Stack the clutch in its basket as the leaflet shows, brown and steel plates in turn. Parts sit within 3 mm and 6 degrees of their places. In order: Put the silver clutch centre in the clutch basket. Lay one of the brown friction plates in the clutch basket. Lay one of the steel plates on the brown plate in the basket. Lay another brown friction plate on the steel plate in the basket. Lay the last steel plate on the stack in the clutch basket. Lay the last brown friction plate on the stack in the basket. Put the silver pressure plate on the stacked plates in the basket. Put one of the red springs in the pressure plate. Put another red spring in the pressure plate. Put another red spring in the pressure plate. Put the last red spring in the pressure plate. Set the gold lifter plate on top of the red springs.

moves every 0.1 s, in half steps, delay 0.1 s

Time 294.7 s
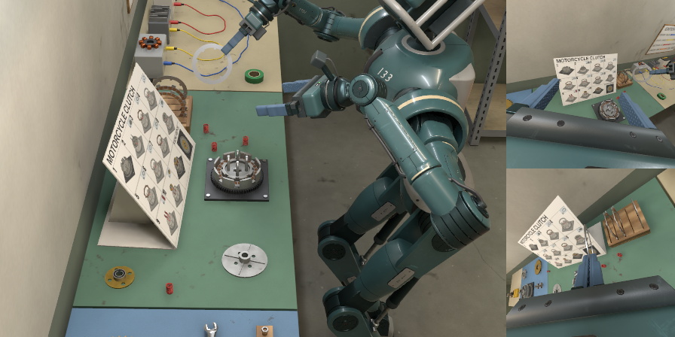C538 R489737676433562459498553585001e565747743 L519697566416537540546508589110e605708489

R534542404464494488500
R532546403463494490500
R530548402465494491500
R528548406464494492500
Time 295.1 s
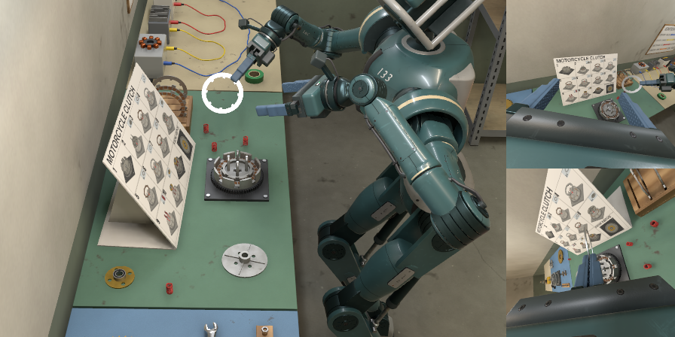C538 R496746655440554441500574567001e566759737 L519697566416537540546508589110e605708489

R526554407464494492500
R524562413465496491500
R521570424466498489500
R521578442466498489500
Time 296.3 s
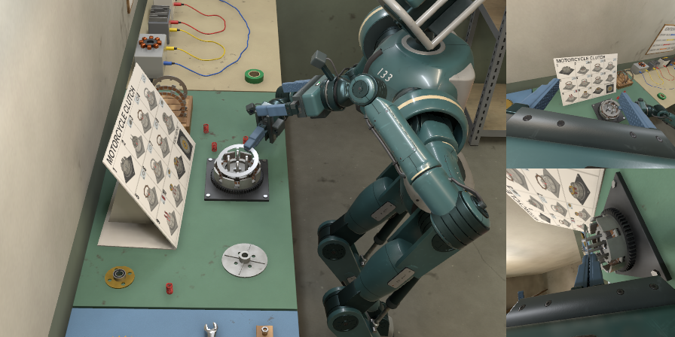C538 R506779628449524418513597520001e590783722 L519697566416537540546508589110e605708489

hold
R500502500
R498506499
R498514499
R500520500
R502520501497500501500
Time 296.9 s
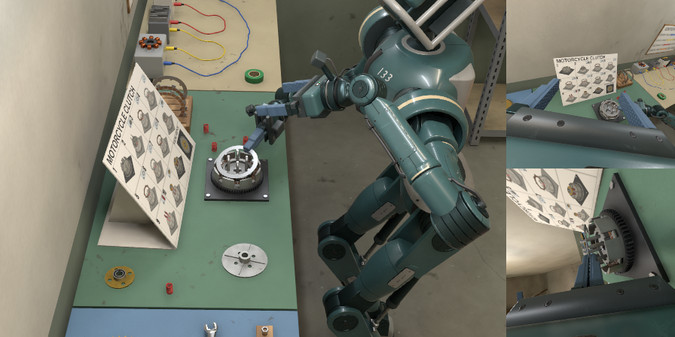C538 R506781628449524418513597520001e590783722 L519697566416537540546508589110e605708489

R500514500
R499508502500500500500
R500502500
hold
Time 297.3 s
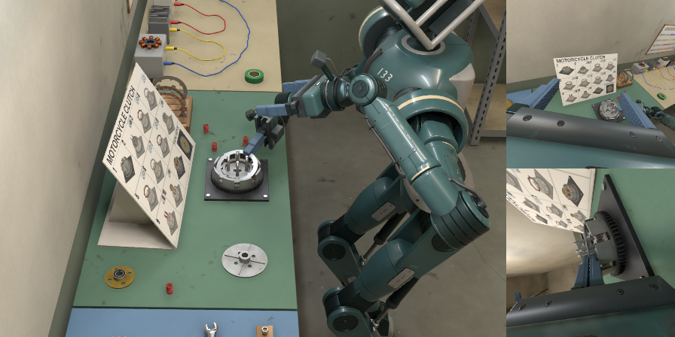C538 R506784628449523417513597519001e591783722 L519697566416537540546508589110e605708489

hold
R500498500500500500510
R500500500500500500508
R500500500
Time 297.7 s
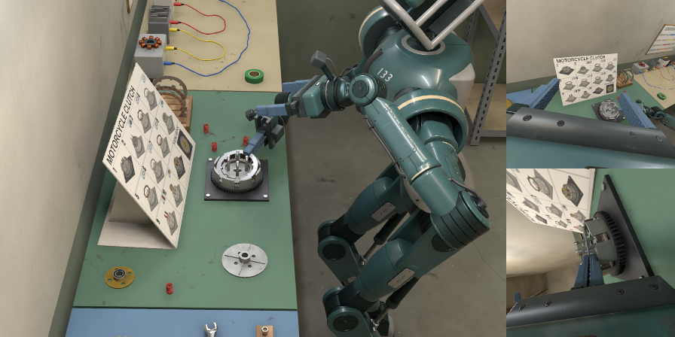C538 R506784628448523417513597519010e591783722 L519697566416537540546508589110e605708489

hold
R501500503
R504498506
R508494514
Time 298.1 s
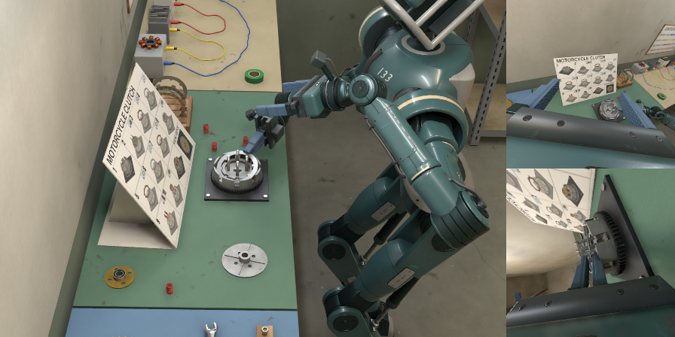C538 R506784628449523417513597519008e591783722 L519697566416537540546508589110e605708489

R510488523502500501500
R504484534508500501500
R494482538516500504500
R478484541524500505514
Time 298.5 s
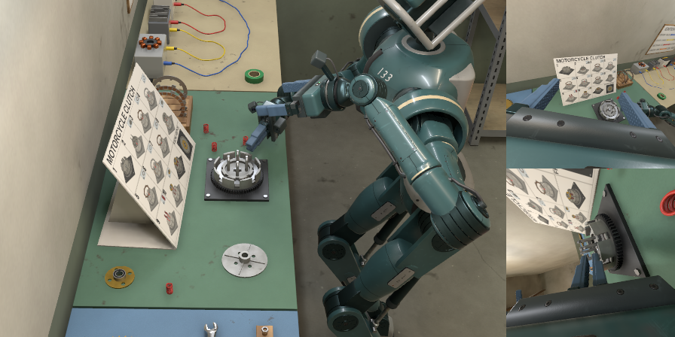C538 R507781634448527419512596524008e592780726 L519697566416537540546508589110e605708489

R465488540531500508500
R457490539535502509500
R455490538536502508500
R455490538536502508500
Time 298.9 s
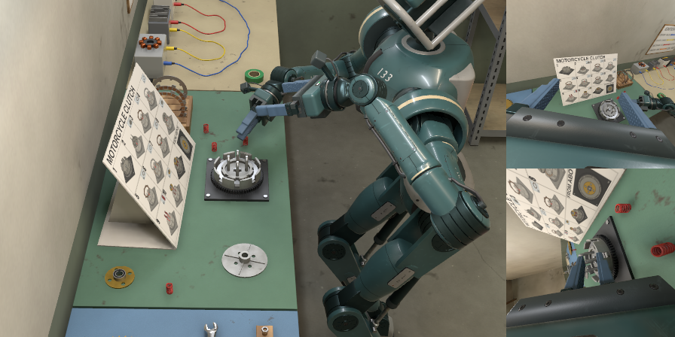C538 R498778644445544429506587549022e583775731 L519697566416537540546508589110e605708489

R454490540536500508500
R454490540536500508500
R454488540536502508500
R457488539536502508500
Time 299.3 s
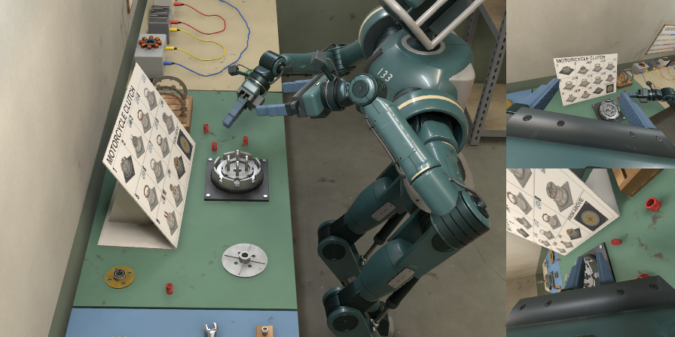C538 R488776652442558443502571570022e573769732 L519697566416537540546508589110e605708489

R456488541536500508500e457468505
R454488540535500509500
R453488542537502510500
R456486541536502508500
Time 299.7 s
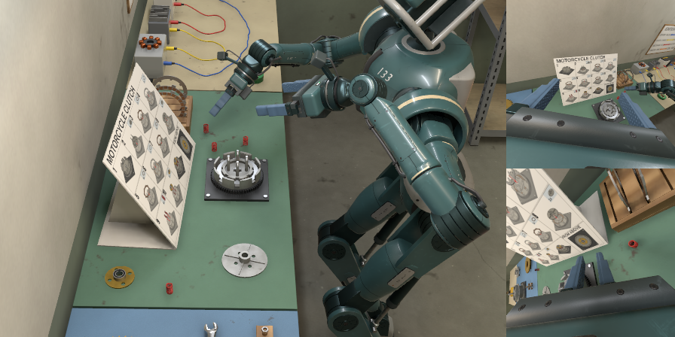C538 R480774660438566458499553585022e566764732 L519697566416537540546508589110e604708489

R456486541536500508500
R453486542536500508500
R453486542536502508500
R456484541535502509500
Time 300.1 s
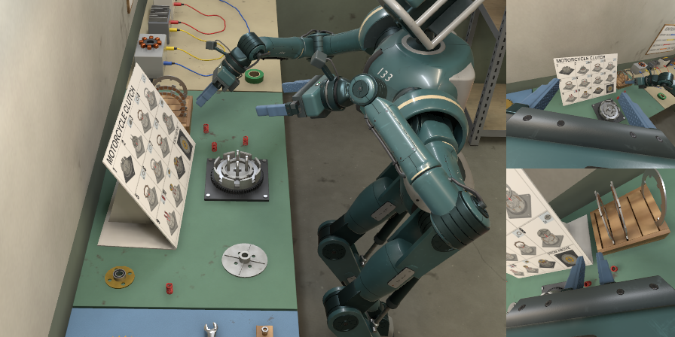C538 R469771669434571477497528596022e558759731 L519697566416537540546508589110e604708489

R459484538533502509500
R466488532528500506500
R476492523520500504500
R487496512510500502500
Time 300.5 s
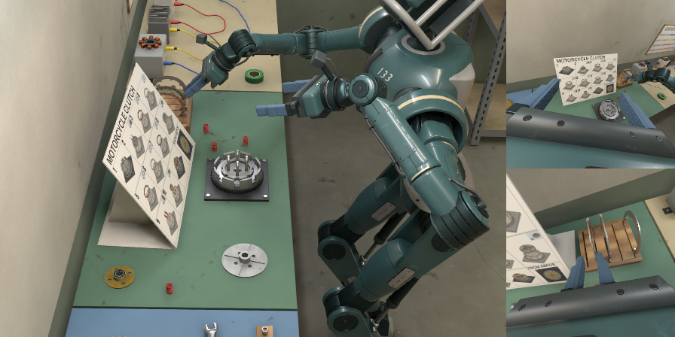C538 R461768677430571495497503600022e551754728 L519697566416537540546508589110e604708489

hold
R500498500
hold
hold
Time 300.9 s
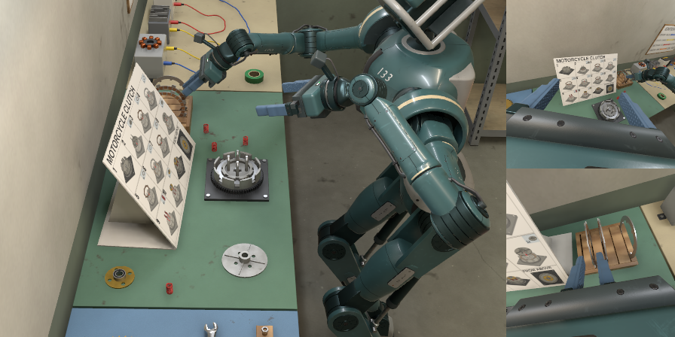C538 R460767678429571496496502600022e551754728 L519697566416537540546508589110e604708489

R494508500
R486518499500502500500
R479528498
R475530499500500500492
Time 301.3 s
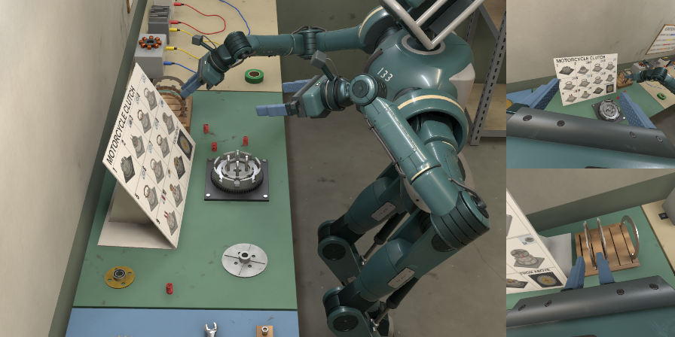C538 R457771677429571497497502600022e550755727 L519697566416537540546508589110e604708489

R478524500
R486514499
R494506500
R498502499
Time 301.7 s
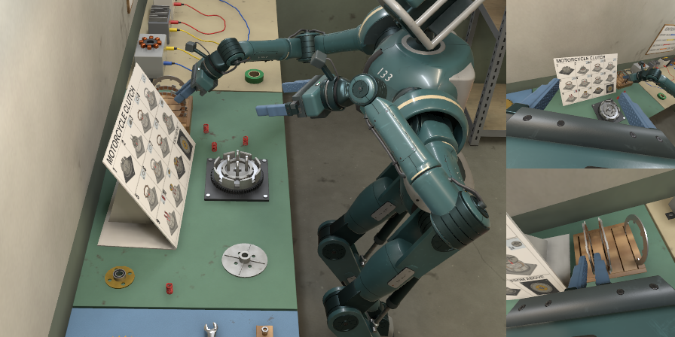C538 R454775677430571497497502600014e549756725 L519697566416537540546508589110e604708489

hold
R500500500500500500486
hold
hold
hold
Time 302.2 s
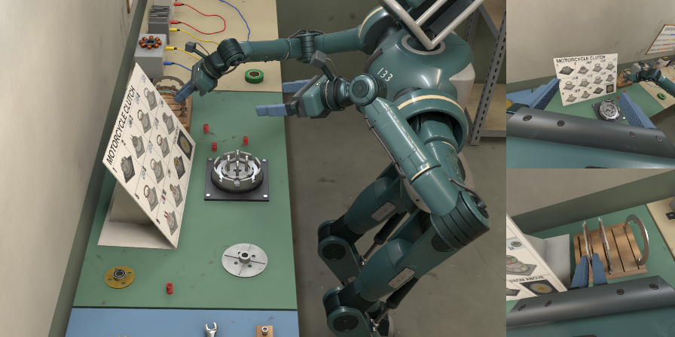C538 R454775677429571497497502600004e549756725 L519697566416537540546508589110e604708489

R500498500
R500486500
R502472501
R509454499496500500500
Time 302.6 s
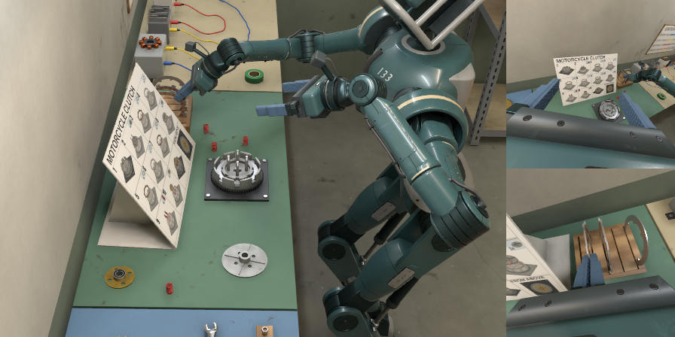C538 R454774677430571497497502600003e549755725 L519697566416537540546508589110e604708489

R520446497491500496500
R540450490481500495500
R558462484473498492500
R568474479468498489500
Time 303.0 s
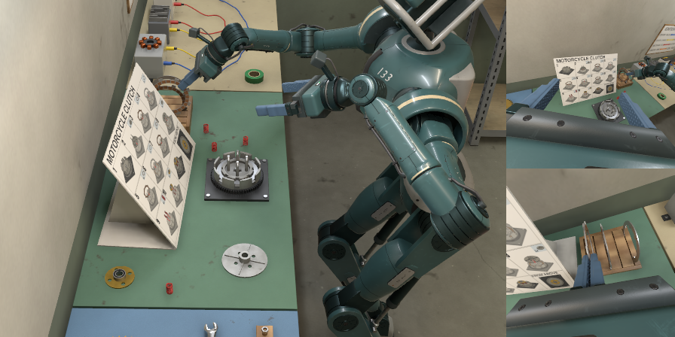C538 R461762676431572489497512599003e551753729 L519697566416537540546508589110e604708489

R571482472466498489500
R571486461464496488500
R566488453464494488500
R559492444463494490500
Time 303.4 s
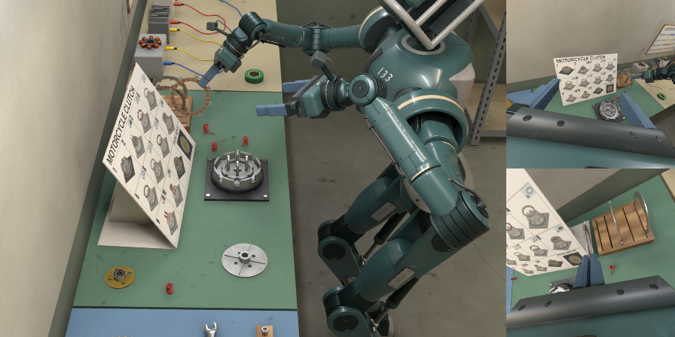C538 R474758670437572472497534594003e556754733 L519697566416537540546508589110e604708489

R554496439465492491500
R549498435465488491500
R543500433465488491500
R540506430465486491500
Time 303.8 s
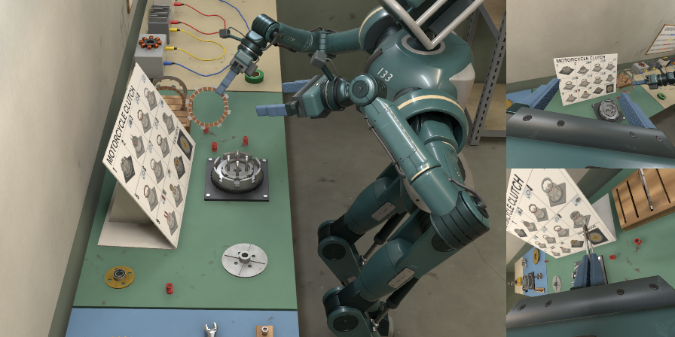C538 R488757656446565446495561579003e562761732 L519697566416537540546508589110e604708489

R536508430465486491500
R536514430465486491500
R535518432466488489500
R534526436466490487500
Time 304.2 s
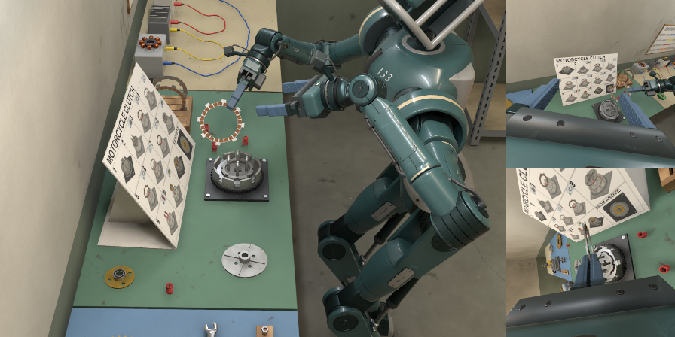C538 R495759643456554428493578562003e565768728 L519697566416537540546508589110e604708489

R531534443466492487500
R527544459467496485500
R524550473467500485500
R516554487471504486500
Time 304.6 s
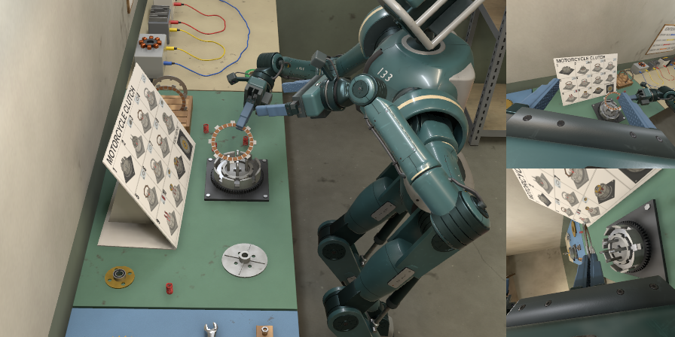C538 R502766630465537414499592540003e573777722 L519697566416537540546508589110e604708489

R512554498475506486500
R507542503485504490500
R504528501493502495500
R500512500
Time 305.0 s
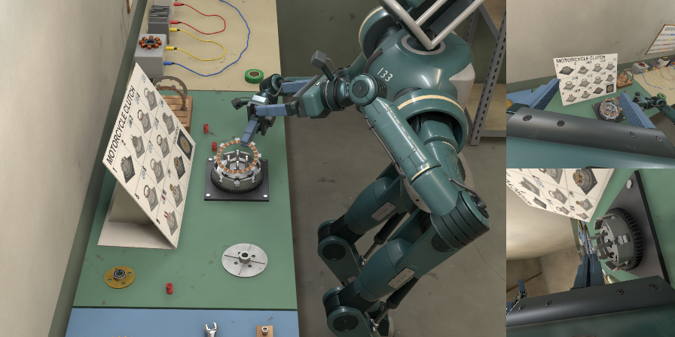C538 R504777629466524409509597523003e584783719 L519697566416537540546508589110e604708489

R500504500498500499500
hold
hold
R499502502
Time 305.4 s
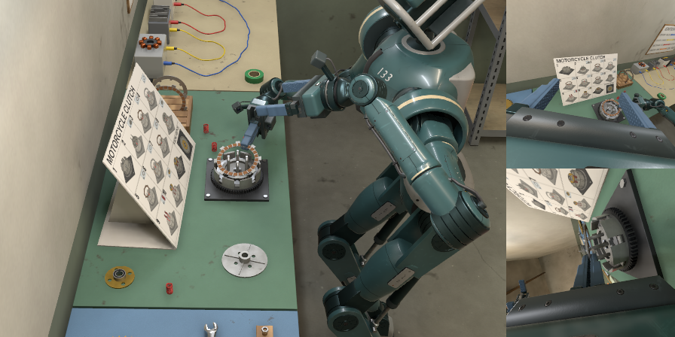C538 R504778629465523409510597521003e585784719 L519697566416537540546508589110e604708489

R499508502501498503500
R499516502
R500520500
R500520500
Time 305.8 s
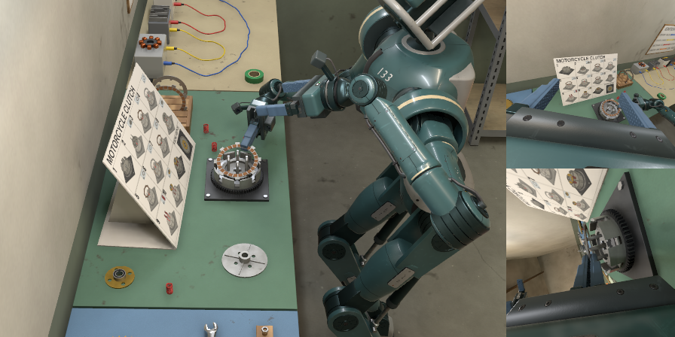C538 R504780629466523409508597522003e585784719 L519697566416537540546508589110e604708489

R500516500
R500510500
hold
hold
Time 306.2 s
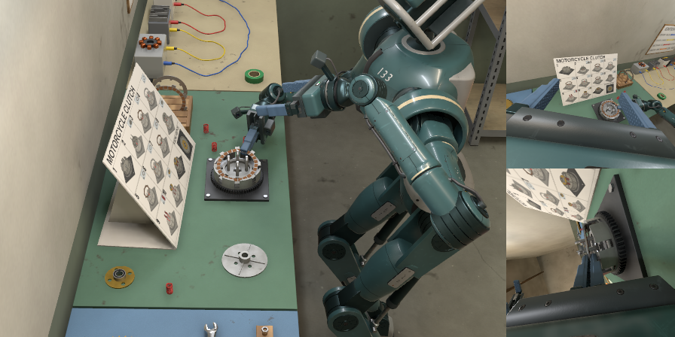C538 R504784630466523409508597522003e586784718 L519697566416537540546508589110e604708489

hold
R500500500500500500510
R500500500500500500507
hold
R500500500
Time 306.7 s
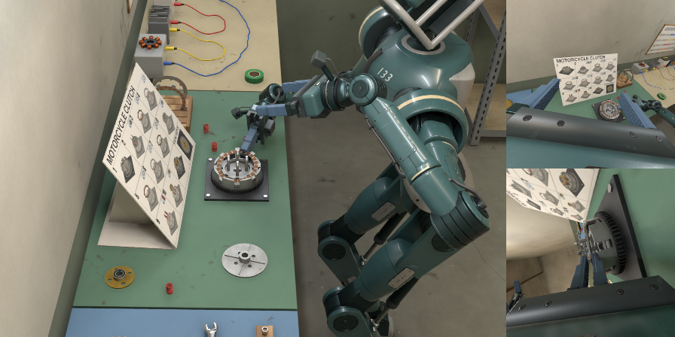C538 R504784629466523409508597522009e586784718 L519697566416537540546508589110e604708489

R501498503
R502498505
R505494515
R506488528502500501500
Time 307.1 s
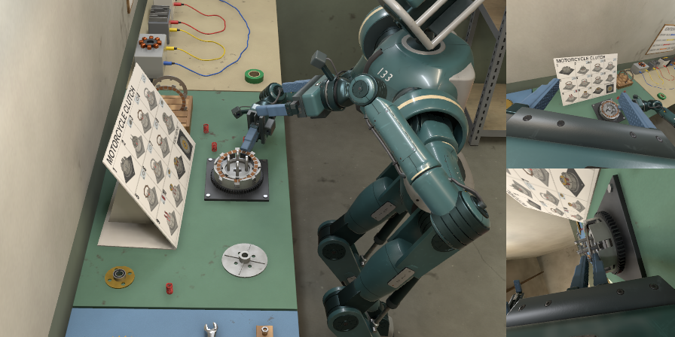C538 R504783630466523409508597522010e587784718 L519697566416537540546508589110e604708489

R501484541507502503500
R489482549515502506500
R476484557524504509513
R464490559531504510500
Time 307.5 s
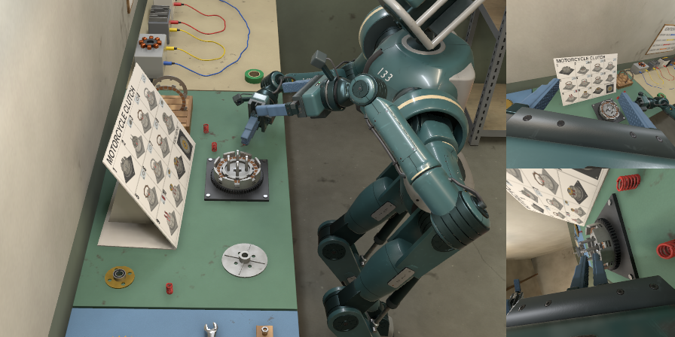C538 R503780640464530412506595530010e587780725 L519697566416537540546508589110e604708489

R460492559534504511500
R458492559534506511500
R456492558534506511500
R458492559534506511500
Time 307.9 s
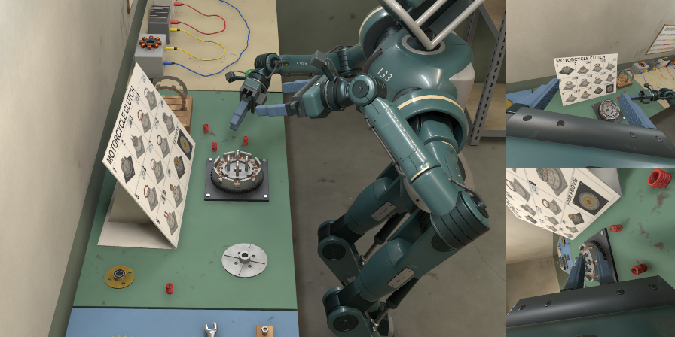C538 R493778654456549425499583555023e579771733 L519697566416537540546508589110e604708489

R457492560536506512500
R458492559534506511500
R458490559534504511500
R457490560534504511500
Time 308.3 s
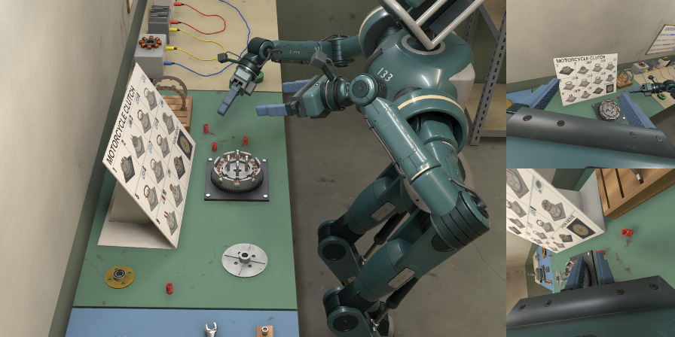C538 R484776667449563442495565575023e574764737 L519697566416537540546508589110e604708489

R457488560534506511500
R457488560536506512500
R459488561536506512500
R459488561534506511500
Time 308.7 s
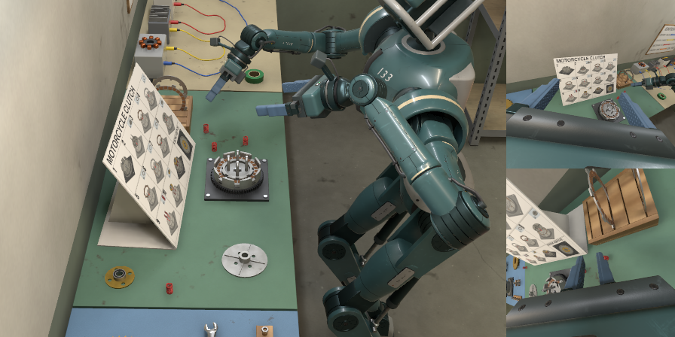C538 R474774681441571462493542590023e568758739 L519697566416537540546508589110e604708489

R457488560534506511500
R456488562536504512500
R459486561534504511500
R463486556532506511500
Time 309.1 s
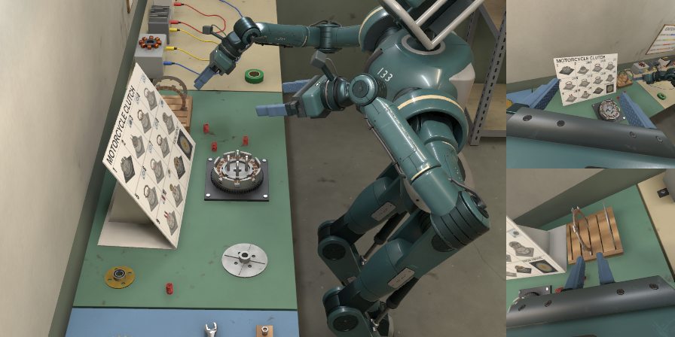C538 R465771694433573483494517598023e564754739 L519697566416537540546508589110e604708489

R468488548526506510500
R477492532519502507500
R486494518511502504500
hold
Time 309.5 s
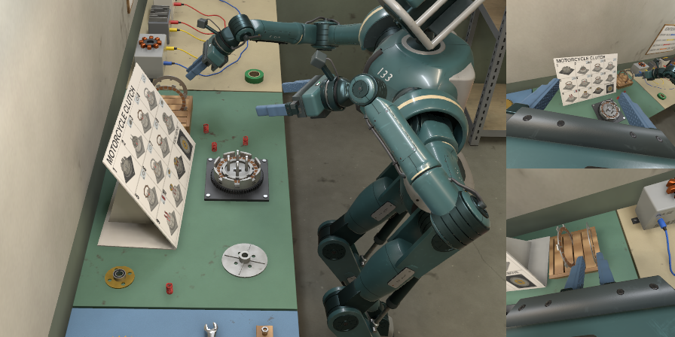C538 R460769701429571496496502600023e562753738 L519697566416537540546508589110e604708489

hold
hold
R494510500
R486518499
R477528498498500499500
